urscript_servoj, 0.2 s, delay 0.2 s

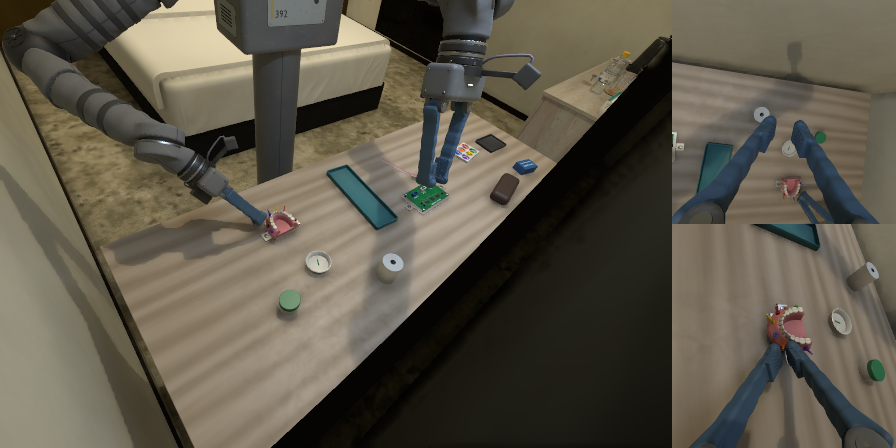R joints -15 63 -5 117 97 -51 -73, 446 -307 41, 46 56 -69, 84 -1 54, 6. L joints 100 -7 -90 45 -117 88 29, 712 -123 306, 35 -20 -91, -1 -98 21, 22. Camera 896 -529 609, -45 49 -75, 60 79 16
servoj([-0.2672, 1.1045, -0.0882, 2.0358, 1.6852, -0.8834, -1.2725]) # right
rq_move(243) # right
servoj([1.7392, -0.1180, -1.5751, 0.7790, -2.0463, 1.5300, 0.5007]) # left
rq_move(210) # left

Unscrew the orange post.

servoj([-0.2729, 1.1500, -0.1302, 2.0462, 1.6763, -0.8105, -0.4969]) # right
rq_move(239) # right
